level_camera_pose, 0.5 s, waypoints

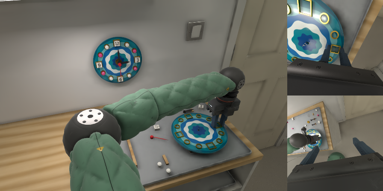R 539 232 586, -26 93 28, 94 17 30, 110. L 295 531 562, -1 100 0, 96 0 28, 28. Camera 583, -1 57 82, 100 2 0
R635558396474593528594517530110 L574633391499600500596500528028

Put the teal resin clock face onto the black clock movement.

L574635391499600500596501528000
